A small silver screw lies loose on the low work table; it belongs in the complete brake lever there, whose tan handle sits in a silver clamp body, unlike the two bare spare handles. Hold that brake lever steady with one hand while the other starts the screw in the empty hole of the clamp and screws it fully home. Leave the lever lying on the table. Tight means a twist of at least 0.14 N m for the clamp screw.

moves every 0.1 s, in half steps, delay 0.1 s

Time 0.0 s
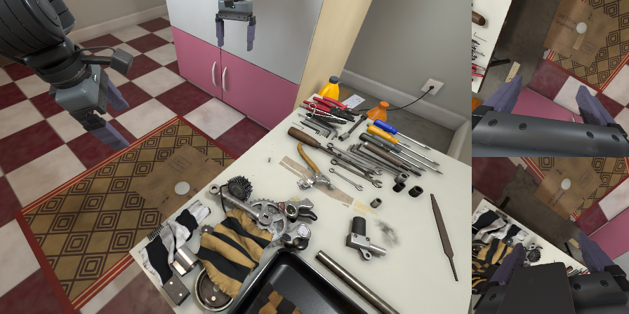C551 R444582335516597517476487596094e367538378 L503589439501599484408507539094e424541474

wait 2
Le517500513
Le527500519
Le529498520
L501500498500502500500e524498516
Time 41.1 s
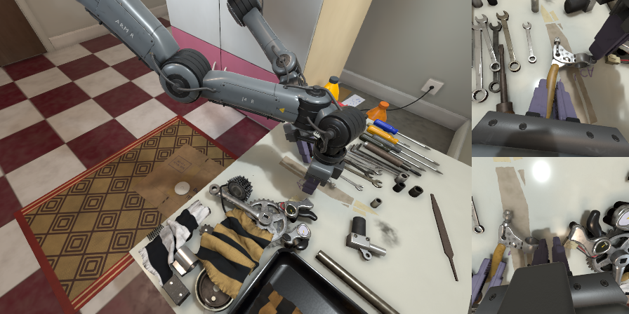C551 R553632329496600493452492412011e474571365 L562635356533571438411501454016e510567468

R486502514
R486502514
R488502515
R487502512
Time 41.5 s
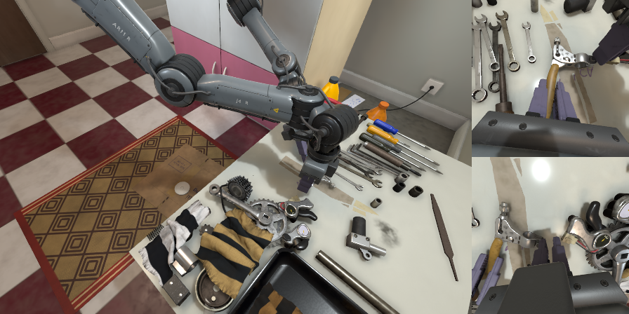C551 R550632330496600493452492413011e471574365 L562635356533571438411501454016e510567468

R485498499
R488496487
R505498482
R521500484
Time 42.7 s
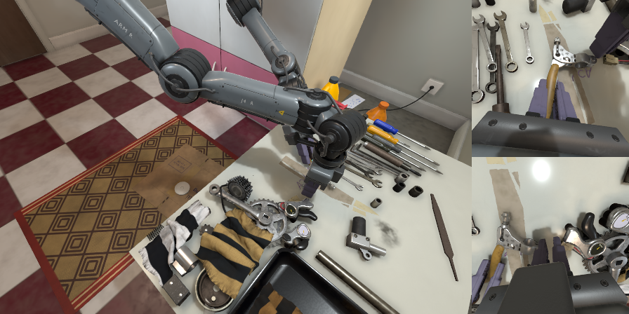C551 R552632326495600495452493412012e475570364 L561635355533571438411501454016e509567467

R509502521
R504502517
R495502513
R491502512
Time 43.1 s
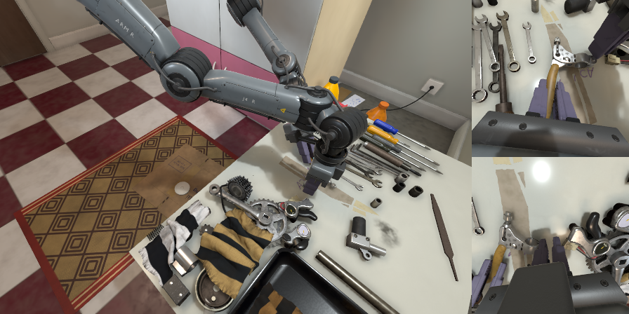C551 R554632328495600494452492412011e475570365 L562635356533571438411501454016e510567468

R491502507
R488500498
R488498487
R499498487
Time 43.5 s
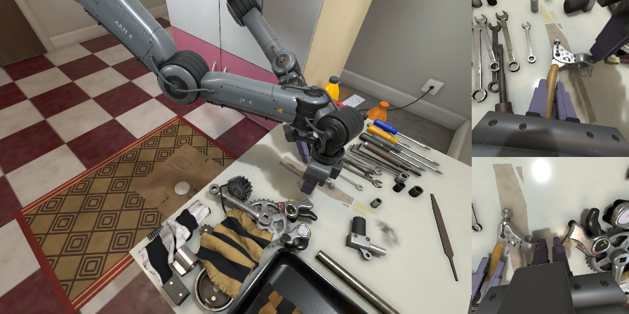C551 R552632328495600494452492412012e473571365 L562635355533571438411501454016e510567467

R510500491
R511500498
R506500500
hold
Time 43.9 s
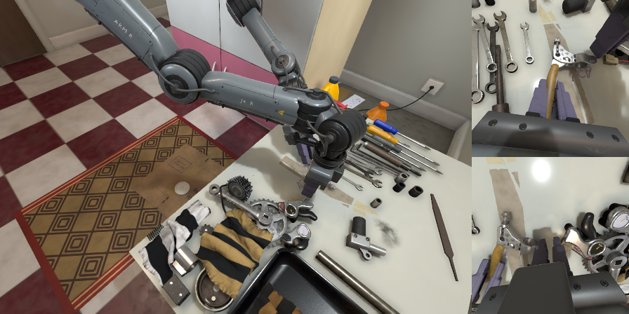C551 R553631326495600495452493412012e475570364 L562635355533571438411501454016e509567467

hold
hold
hold
R506502513
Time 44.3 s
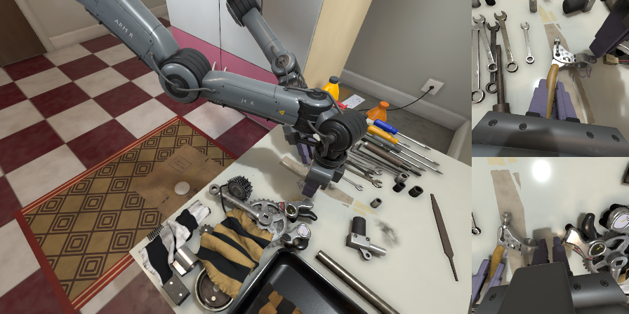C551 R553632326495600495452493412012e475570364 L562635355533571438411501454016e510567467

R508502524
R501502520
R494502515
R491502512
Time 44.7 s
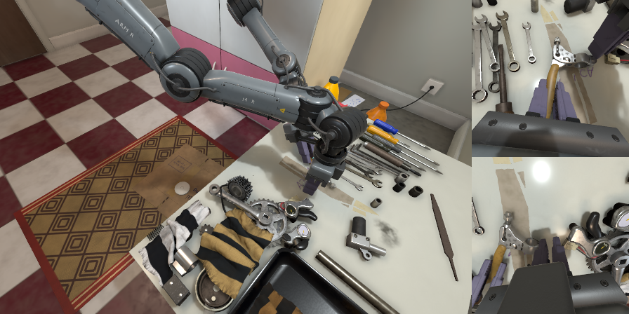C551 R554632328496600493452492412011e475570365 L562635356533571438411501454016e510567468

R490502509
R487500499
R486498491
R498498489
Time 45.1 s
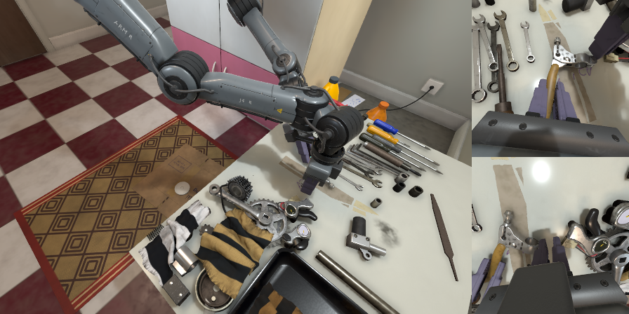C551 R552632328496600494452492412012e473572365 L562635356532571438410501455016e510567468

R510500491
R511500498
R506500500
hold
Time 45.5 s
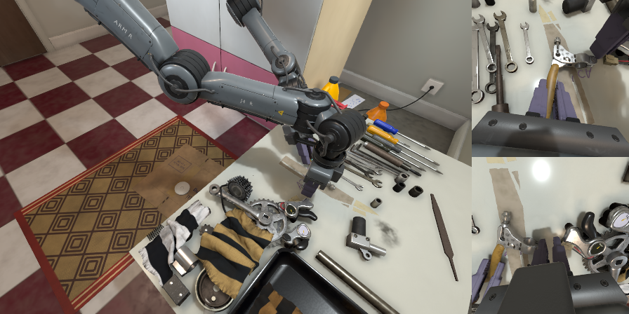C551 R553632327495600494452493412012e475570364 L562635355533571438411501454016e509567467

hold
hold
hold
R506492502500484500500
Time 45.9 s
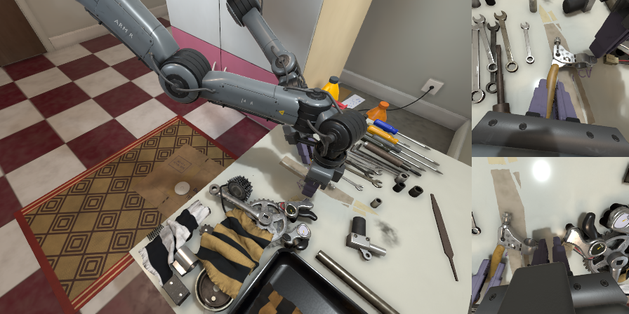C551 R553632327495600495452493412012e475570364 L562635355533571438411501454016e510567467

R510486506502464501500
R510488514503434503500
R503492520504406506500
R492496521504396506500
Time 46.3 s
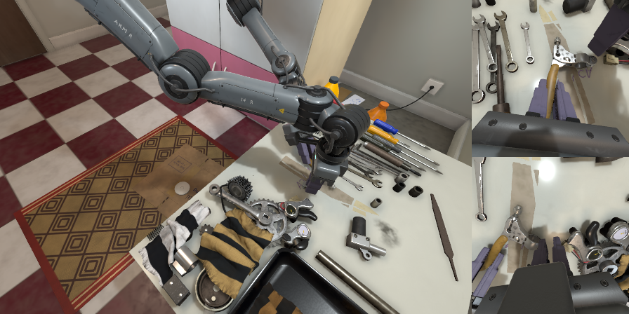C551 R554629328496600494479494402012e474571364 L562635355533571438411501454016e510567467

R484500515504396506500
R485504507504400506500
R489506500505410504500
R494510498505432504500
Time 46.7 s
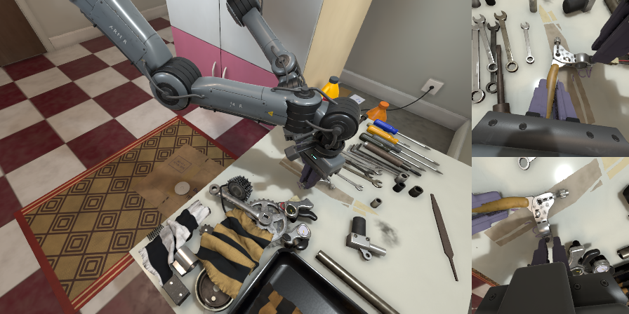C551 R552629332496600494555497417012e469575364 L561635355533571438411501454016e510567467

R499512497503456503500
R503508497502478501500
R503506499
R500504500
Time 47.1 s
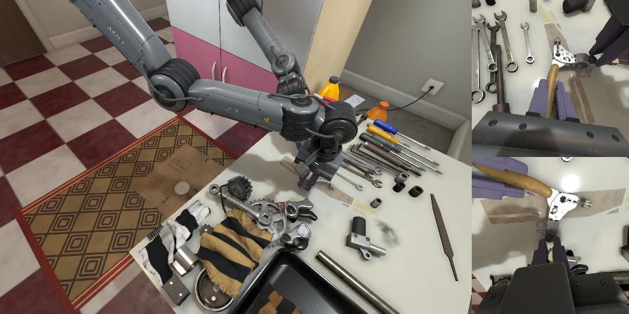C551 R552631331496600495582501443012e468575363 L562635355533571438411501454016e510567467

hold
hold
R500500500500500500488
hold
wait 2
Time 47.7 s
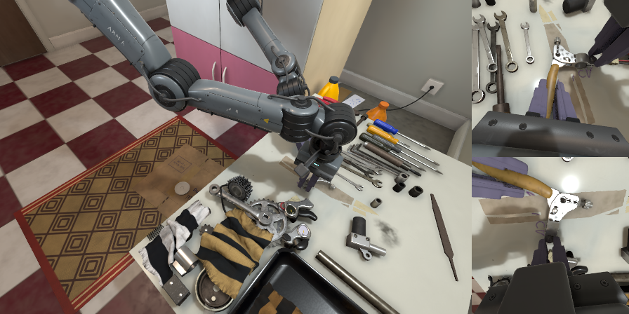C551 R551632331496600495582501443012e468575363 L562635355533571438411501454016e510567467

hold
hold
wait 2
R499500502498514499500
R499500504498532499500
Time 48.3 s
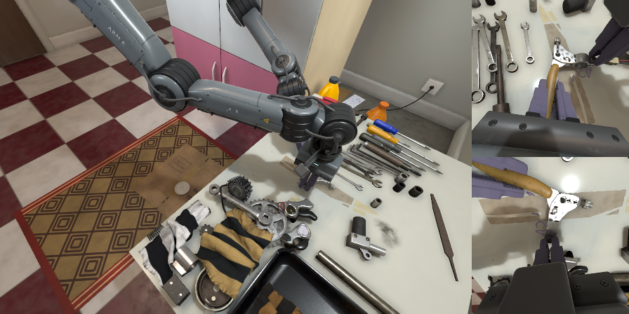C551 R551632331496600495582501443007e468575363 L562635355533571438411501454016e510567467

R497502503499544497500
R497500503497550497500
R497500503497554497500
R499500504497556497500
